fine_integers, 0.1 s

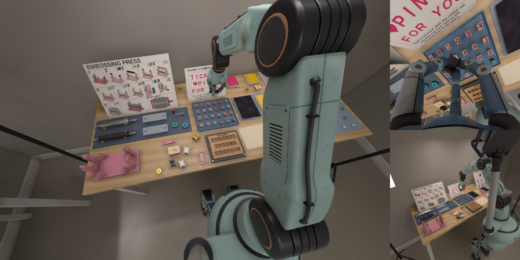R 553 22 145, 8 -2 -100, -85 -52 -6, 18, tips 0 -25 148, 10 9 147, -10 9 147. Base. Camera 38 201 694, 47 -7 -88, -14 -99 0
55327,2206,14498,-27186,15260,-1202,1833,0,-2461,14804,1024,879,14701,-1009,881,14679,0,0,0

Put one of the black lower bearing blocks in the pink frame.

52499,6845,14856,-28056,13712,-1152,361,0,-715,14096,647,-214,14311,-775,-153,14364,1,0,0
